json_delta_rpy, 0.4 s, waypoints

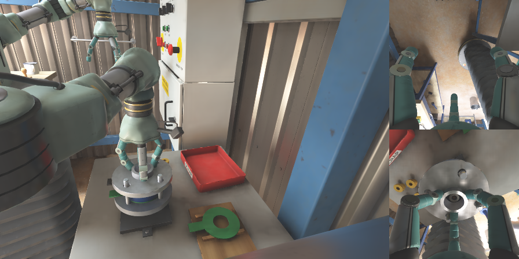R 368 -365 144, 0 0 -100, -97 -23 0, 48, tips 0 -32 146, 27 16 146, -28 16 146. L 438 221 329, 0 0 -100, 21 -98 0, 142, tips 0 82 147, 71 -41 147, -71 -41 147. Base. Camera 235 -782 462, 51 74 -43, 84 -54 5

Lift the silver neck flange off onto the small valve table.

{"right": {"position": {"x": -0.4, "y": 0.0, "z": 9.2}, "grip": 0.22, "thumb": {"thumb_x": 0.0, "thumb_y": 37.7, "thumb_z": -21.1}, "index": {"index_x": -43.3, "index_y": -25.7, "index_z": -33.7}, "middle": {"middle_x": 44.5, "middle_y": -25.3, "middle_z": -34.2}}, "left": {"position": {"x": 0.1, "y": 0.0, "z": -0.1}, "rotation": {"roll": -0.1, "pitch": 0.0, "yaw": 0.0}}, "base": {"forward": 0.1, "left": 0.0, "turn_left": 0.0}}
